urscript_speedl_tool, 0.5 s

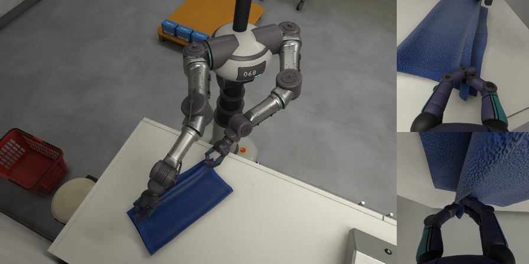R -175 845 236, -46 76 -46, 81 14 -57, 0, tips 0 -9 95, 8 2 96, -8 1 96. L 36 845 408, -60 59 -54, -73 -14 67, 0, tips 0 3 95, 8 13 90, -8 -5 98. Camera 884, 0 84 54, 100 0 0

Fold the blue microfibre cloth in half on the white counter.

speedl(in_tool([0.000, 0.000, 0.000, 0.00, 0.00, 0.00]), a=5) # right
rq_move(156) # right
set_thumb([0.000, -0.055, 0.019]) # right
set_index([0.000, 0.058, 0.014]) # right
set_middle([0.000, 0.060, 0.012]) # right
speedl(in_tool([0.000, 0.000, 0.000, 0.00, 0.00, 0.00]), a=5) # left
rq_move(153) # left
set_thumb([0.000, 0.063, 0.020]) # left
set_index([0.000, -0.058, 0.011]) # left
set_middle([0.000, -0.060, 0.014]) # left
